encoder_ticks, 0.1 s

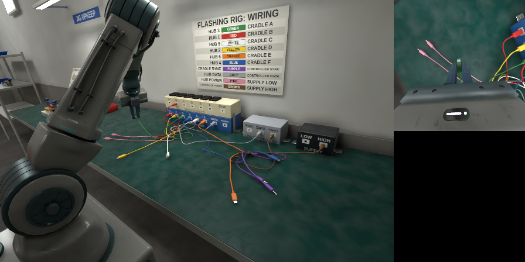R joints 5 41 60 98 -39 44 -1, 502 376 101, 13 32 -94, 93 -37 0, 12. Torso joints 461. Base. Camera 22 -413 382, 68 61 -40, 64 -77 -9
2103,2514,2732,3167,1609,2550,2037,12,461,0,0,2048

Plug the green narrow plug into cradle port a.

2025,2481,2630,3120,1609,2549,2221,0,461,0,0,2048
